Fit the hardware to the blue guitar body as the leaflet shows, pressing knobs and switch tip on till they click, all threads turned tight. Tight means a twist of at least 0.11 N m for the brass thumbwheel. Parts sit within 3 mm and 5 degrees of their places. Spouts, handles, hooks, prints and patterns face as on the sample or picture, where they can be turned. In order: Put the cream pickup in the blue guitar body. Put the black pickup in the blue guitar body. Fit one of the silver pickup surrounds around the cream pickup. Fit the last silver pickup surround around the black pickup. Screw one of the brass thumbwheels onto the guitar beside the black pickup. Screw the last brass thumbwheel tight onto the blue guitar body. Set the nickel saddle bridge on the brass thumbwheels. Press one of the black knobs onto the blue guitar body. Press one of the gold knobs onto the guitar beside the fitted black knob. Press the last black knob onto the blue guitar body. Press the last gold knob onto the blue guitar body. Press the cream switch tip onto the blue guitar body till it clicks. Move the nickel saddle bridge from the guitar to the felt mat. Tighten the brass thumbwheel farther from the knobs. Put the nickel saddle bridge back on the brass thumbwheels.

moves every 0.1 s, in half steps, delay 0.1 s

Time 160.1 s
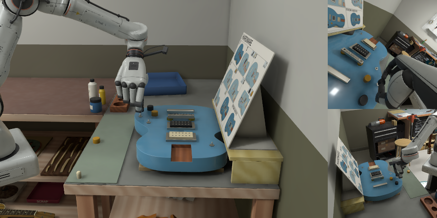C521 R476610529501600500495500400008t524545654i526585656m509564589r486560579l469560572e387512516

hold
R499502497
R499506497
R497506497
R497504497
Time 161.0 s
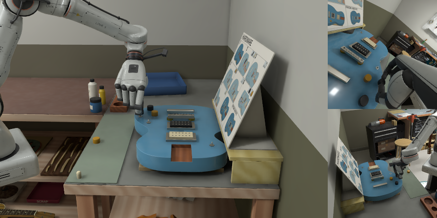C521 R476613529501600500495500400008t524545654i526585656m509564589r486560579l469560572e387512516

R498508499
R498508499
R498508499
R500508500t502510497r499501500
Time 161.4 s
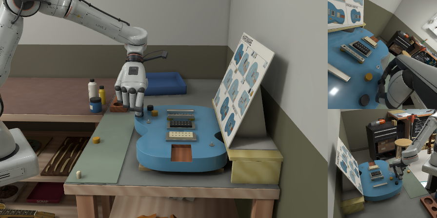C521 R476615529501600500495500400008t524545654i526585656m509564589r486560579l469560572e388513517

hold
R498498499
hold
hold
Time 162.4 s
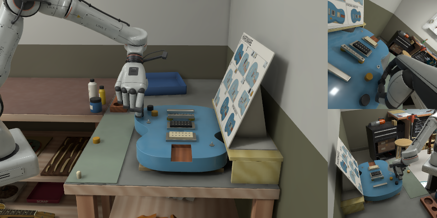C521 R476615529501600500495500400008t525545654i526585656m509564589r485561580l468560572e388513517

R496514498r500500499l501500500
R496514498i504478489m500500499r500501499
R499516497
hold
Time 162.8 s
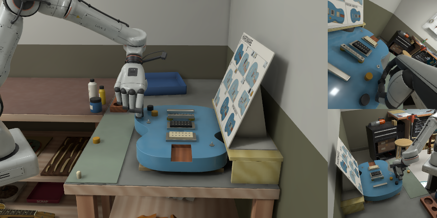C521 R476616529502600500495500400007t525546653i525585656m509564589r486561580l469559572e388513517

hold
R497510497
R499504497
R501498498
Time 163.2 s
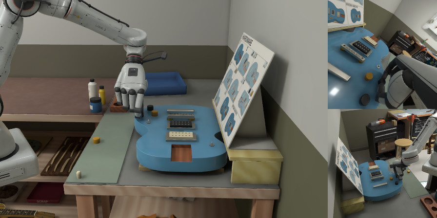C521 R476616529501600500495500400007t525546653i525585656m509564589r486561580l469559572e388513517

R501494498
R501494498
Ri505477487
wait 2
Rt501512495i502488494
R498498499t500501500i500499500
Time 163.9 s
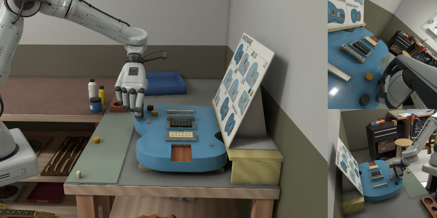C521 R476615529501600499495499400007t525546654i525585657m509564589r486561580l469559572e388513517

Rt500499500i500501500
Rt500499500i500501500
Rt500498499i500502499
Rt500498499
Rt500498500i499502500
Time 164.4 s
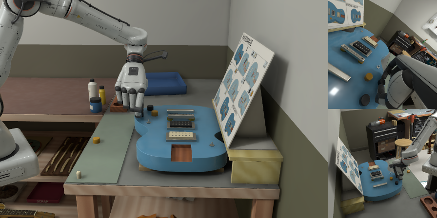C521 R476615529501600500495500400012t524543654i525588657m509564589r486561580l469559572e388513517

R499498497i500501500
R499486497t500501500i499502500m500498506r500497504l501498503
R496474498t500500501i499503500m500497510r500496505l500498504
R484468491t500499501i499504500m500497511r500496506l501497508
R467470481i500503500m499500509r500499508l500499505
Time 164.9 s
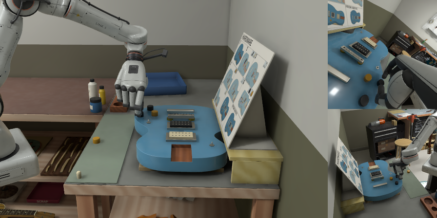C521 R476612529501600500495500400013t524542654i525590657m509562595r486558583l469558575e387512516

R440478463t500499500m499501506
R417492451m500501504r500501505l501500502
R405498444500500500500r500500503l501500502
R403500443l501500502
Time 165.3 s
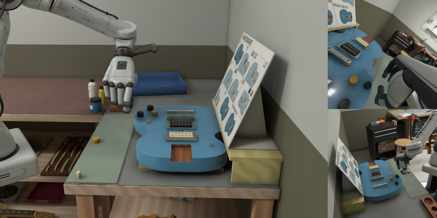C521 R464608522501600500495500400015t524541655i524593657m509561604r486557591l469556581e375507510

R405500444l500500502
R409506448r500500501
R432526460l500499502
R458548476l501499501
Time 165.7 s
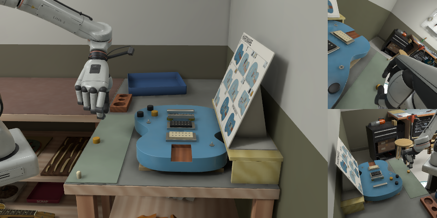C521 R444609510502600501495501400016t524540655i525593657m509562605r486557593l469556583e356503499

R482550490
R496536498
R500522500
R500514500
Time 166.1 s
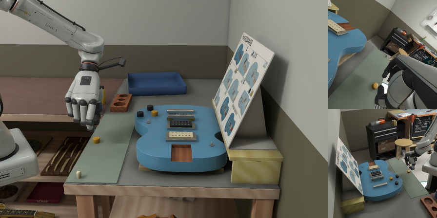C521 R438618507501600500495500400016t524540655i525593657m509562605r486557594l470555584e355503499

R498506499
R498504499
hold
hold
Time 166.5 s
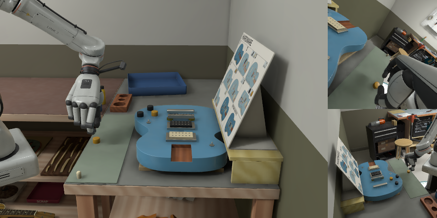C521 R438620507501600500495500400016t524540655i525593657m509562605r486557594l470555584e356503500

hold
hold
hold
R503500499
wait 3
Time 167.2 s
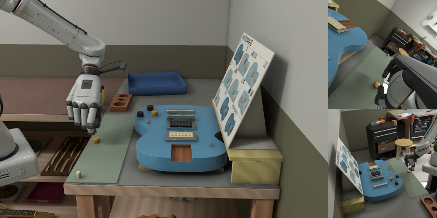C521 R439621507501600500495500400016t524540655i525593657m509562605r486557594l470555584e357503500

R498510499
R498520499
R500526500
R500526500
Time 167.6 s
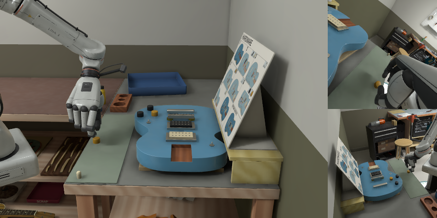C521 R438624507501600500495500400016t524540655i525593657m509562605r486557594l470555584e358503500

R500524500
R498522499
R498518499
R499516497t500503500i500497500
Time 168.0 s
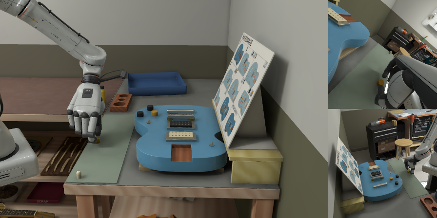C521 R438629507501600500495500400016t524540655i525593657m509562605r486557594l470555584e361503502

R501510498t500505500i500495500
R500504500i500495500
R500500500i500494500
Rt500502500i501494500
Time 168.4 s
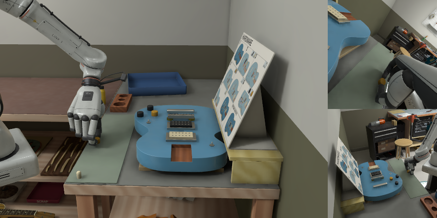C521 R438631507501600500495500400009t524545655i525589657m509562605r486557594l470555584e363504503

Rt500499499i500498499
Rt501503498i501495497m500500497r500501497l500501498
Rt501508496i501492495m500499495r500500496l501500496
Rt501509496r500500496l501501496
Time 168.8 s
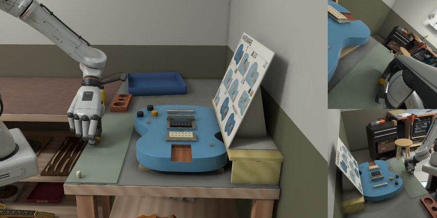C521 R439631507501600500495500400008t524544654i525586656m509562603r486557592l470556583e363504503

Rt501511496i502490496m500500495r500500496l501501496
Rt501510497m500500495r500500496l501501496
R498498499r500500496
R498488499500498500500m500500496r500501496l500501497
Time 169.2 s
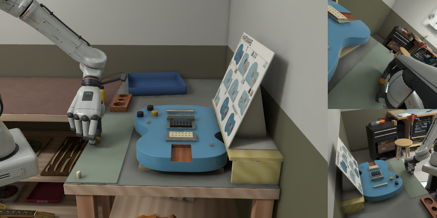C521 R439631507501600500495500400006t524546654i526586656m509561597r486557587l470557578e363504503

R500472500500494500500m500500496r500501496l500501497
R500446500500480500500
R503424499500468500500m500501497r499501497l500501497
R513410499500458500500
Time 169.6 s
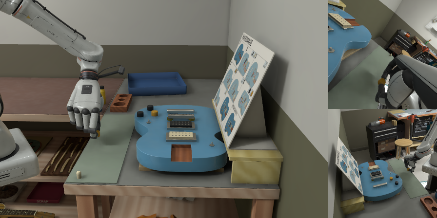C521 R439623507501600500506500400006t524546654i526585656m509561592r487558583l470558574e357503500

R533412503500454500500
R563436510500454500500m500502498r500502498l500501499
R590466513500454500500
R605488515500452500500
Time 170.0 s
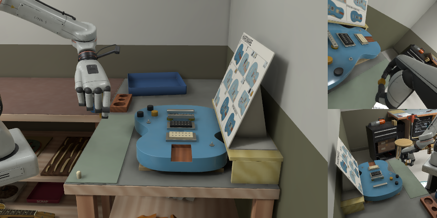C521 R448607509500600501538500408007t524546654i526585656m509563590r486559580l469559572e345503494

R607498515499452497500r499502499
R607500515499454497500
R605500515502454496500
R590500513502460494500
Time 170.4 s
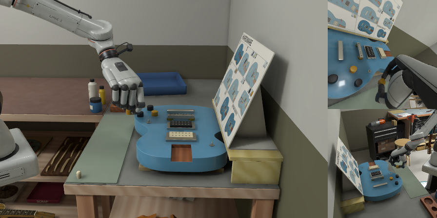C521 R471606512498600499568501427008t524546654i526585656m509564589r485561579l469560572e355503499

R574504510502466494500
R545512506502476496500
R519520502502486496500
R504520500
